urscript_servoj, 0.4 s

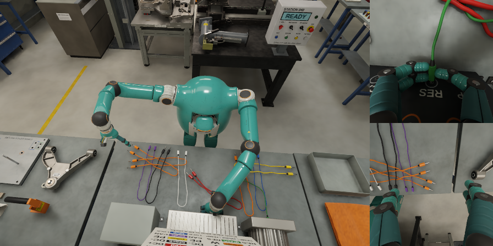R joints 7 102 21 100 -76 104 -74, 343 -503 1083, -1 0 -100, 0 -100 0, 126, tips 0 -75 146, 12 74 147, -12 74 147. L joints 98 23 -93 43 -77 70 127, 622 56 861, 7 -5 -100, 2 100 -5, 8, tips 0 14 128, 12 -11 130, -12 -11 130. Torso joints 472. Base. Camera 825 -68 1972, -60 -5 -80, -8 100 0
servoj([0.1198, 1.7751, 0.3637, 1.7475, -1.3193, 1.8206, -1.2848]) # right
rq_move(0) # right
set_thumb([0.000, -0.075, 0.146]) # right
set_index([0.012, 0.074, 0.147]) # right
set_middle([-0.012, 0.074, 0.147]) # right
servoj([1.7023, 0.3993, -1.6177, 0.7536, -1.3377, 1.2219, 2.2223]) # left
rq_move(238) # left
set_thumb([0.000, 0.014, 0.128]) # left
set_index([0.012, -0.011, 0.130]) # left
set_middle([-0.012, -0.011, 0.130]) # left
set_torso([0.472])
set_base([0.000, 0.000, 0.0000])

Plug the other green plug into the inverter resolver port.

servoj([0.1228, 1.7840, 0.3505, 1.7434, -1.3131, 1.8107, -1.2883]) # right
servoj([1.6961, 0.3450, -1.6065, 0.6314, -1.3260, 1.2417, 2.1537]) # left
rq_move(255) # left
set_thumb([0.000, 0.007, 0.124]) # left
set_index([0.012, -0.005, 0.127]) # left
set_middle([-0.012, -0.005, 0.127]) # left
set_base([0.000, 0.000, 0.0001])
